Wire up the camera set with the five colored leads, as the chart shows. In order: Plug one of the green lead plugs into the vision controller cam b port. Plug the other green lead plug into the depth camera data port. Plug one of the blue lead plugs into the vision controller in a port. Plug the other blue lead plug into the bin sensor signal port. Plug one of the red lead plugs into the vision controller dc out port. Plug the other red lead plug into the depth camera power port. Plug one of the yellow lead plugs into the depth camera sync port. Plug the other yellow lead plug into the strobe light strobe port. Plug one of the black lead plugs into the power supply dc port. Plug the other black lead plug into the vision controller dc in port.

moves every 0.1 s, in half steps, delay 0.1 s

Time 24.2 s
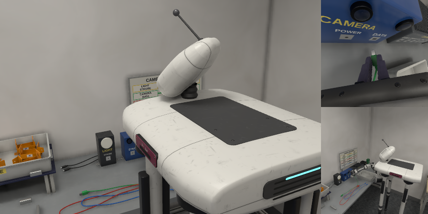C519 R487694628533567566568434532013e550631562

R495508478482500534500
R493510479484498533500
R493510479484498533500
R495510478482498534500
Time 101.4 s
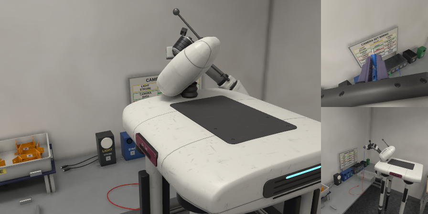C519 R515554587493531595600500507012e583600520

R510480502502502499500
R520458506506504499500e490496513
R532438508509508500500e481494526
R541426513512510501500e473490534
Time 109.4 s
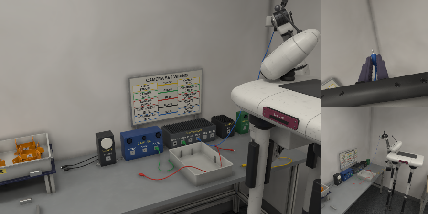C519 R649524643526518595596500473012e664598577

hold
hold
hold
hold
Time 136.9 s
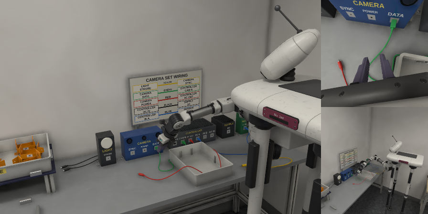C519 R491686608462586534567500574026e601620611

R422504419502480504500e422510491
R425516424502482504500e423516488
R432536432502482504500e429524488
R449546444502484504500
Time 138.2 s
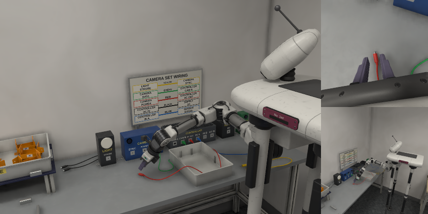C519 R468698584453584527549500587026e575630607

R495536502e488514497
R495528502e496512500
R496526502e496516500
R496514502e495508498
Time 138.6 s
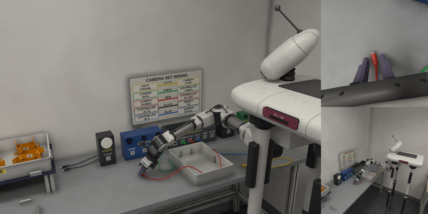C519 R467706585455586526549500587026e573634607

hold
hold
R498500501500500500474
hold
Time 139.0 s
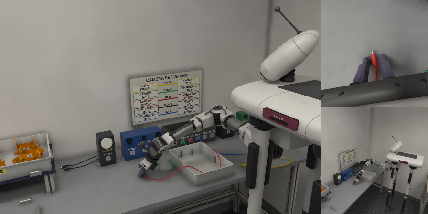C519 R467708585455586526549500587026e572635607

hold
hold
hold
hold
hold
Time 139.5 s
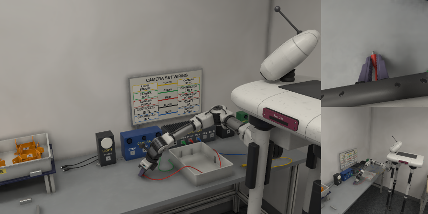C519 R466708585455586526549500587011e572635607

hold
R500480500500502500500
R502456504500506500500
R504434514500512500500e509462500
R509426529500518500500e513456501
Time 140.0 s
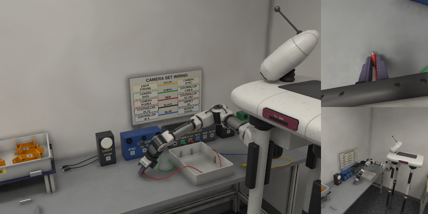C519 R467703586456586527551500586011e573633607

R516440552500526500500e519466503
R522462574501532502500e524478505
R525482585501534502500e522488505
R526492589501534502500e522492505
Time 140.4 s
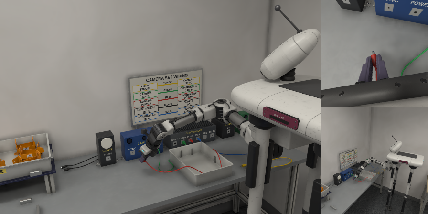C519 R470691596460585534566500575011e576626607

R529496590502534499500
R529496590502534499500
R527496584503532501500
R525498576503530501500e510498502
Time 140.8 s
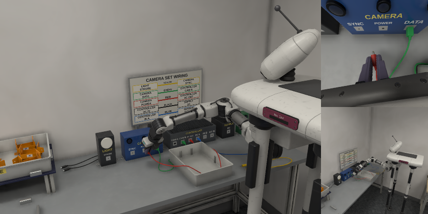C519 R475689615470585544583500556011e580625608

R520498561500524500500e504496500
R514498542500516500500
R507498521
hold
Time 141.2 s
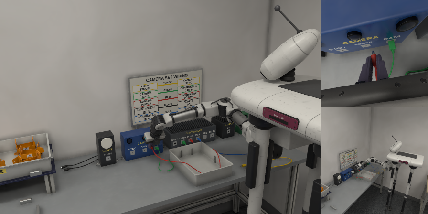C519 R479689628478585548591500542011e581625609

hold
R500500500500502500500
hold
hold
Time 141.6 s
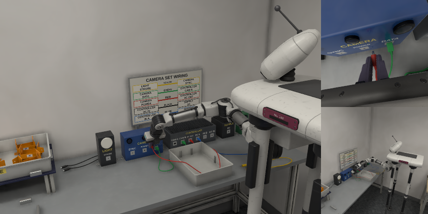C519 R480689630479584549592500539011e581625609

R488516499
R475532498
R468540497
R469538499
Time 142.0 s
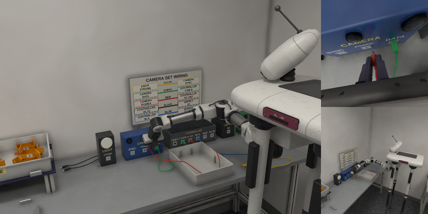C519 R477693629479585549592500539011e578628608

R477526503e475514493
R486514508e485506496
R492506508e495502498
hold
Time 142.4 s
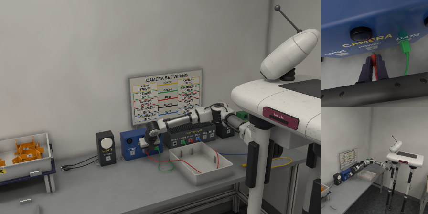C519 R472698630479584549592500539011e573631607

hold
hold
R501496502
R500496504
R497496508
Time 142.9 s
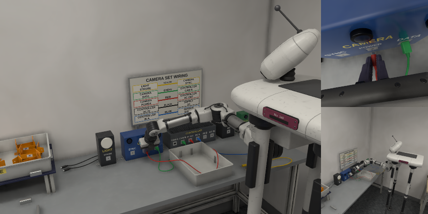C519 R472698631479584549592500539011e573632607

R495500509
R494500511
R496500515
R493500518
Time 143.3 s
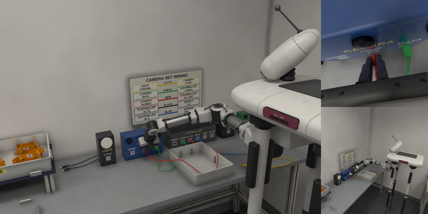C519 R471698632479585549592500539011e572632606

R493500518
R493500518
hold
R495500513
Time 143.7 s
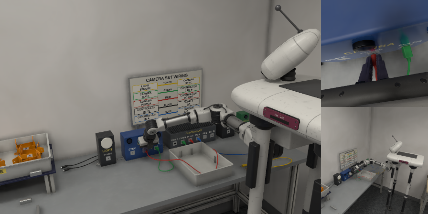C519 R471698633480586548592500539011e571633606

R498500510
R498500505
R499500503
R501500502
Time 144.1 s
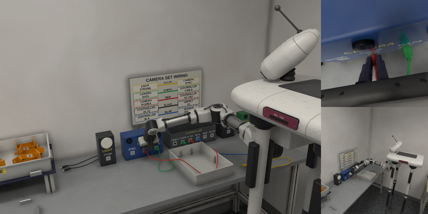C519 R471698633479585549592500539011e572633606

hold
hold
R499500507
R496500511
R494500516
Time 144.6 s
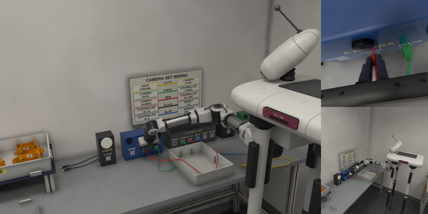C519 R471698633479585549592500540011e572633607

R492500521
hold
hold
R494500516e497492499
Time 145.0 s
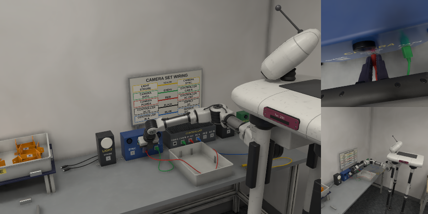C519 R471698633480586547592500539011e571633606

R497500512
R497500508
R500500504
hold
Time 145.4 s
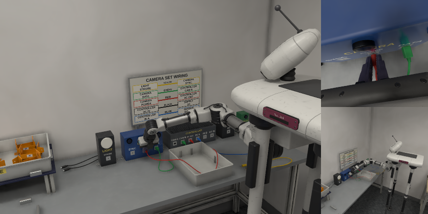C519 R471698633479585548592500539011e572632606

hold
R497500508
R495500513
R495500518
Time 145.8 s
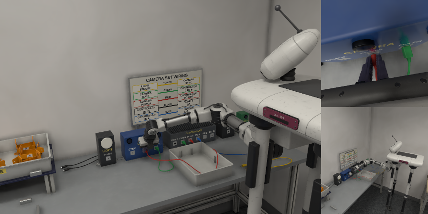C519 R471698633479585548592500539011e572632606

R494500520
R492500521
hold
R494500516
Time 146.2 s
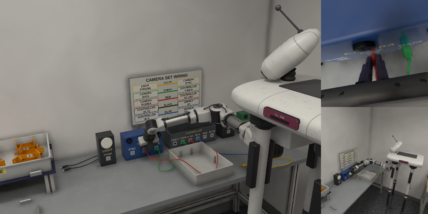C519 R471698633480586547592500539011e571632606

R497500512
R497500508
R500500504
hold
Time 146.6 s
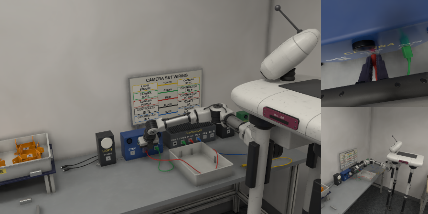C519 R471698633479585548592500539011e572632606

hold
R499502503505500502500
hold
R498504505505500502500
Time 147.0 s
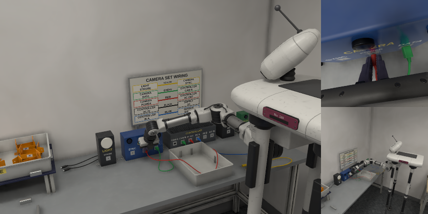C519 R471698633478584550592500539011e572632607

R496504511
R494504516
R492504521
hold
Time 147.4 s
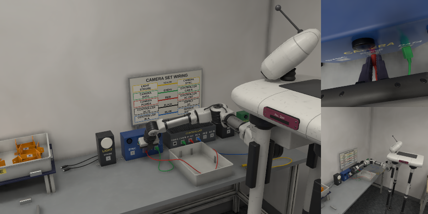C519 R471698634478583551592500539011e572633606

hold
R496504511
R498502505
R501502502
R501502497e504492500
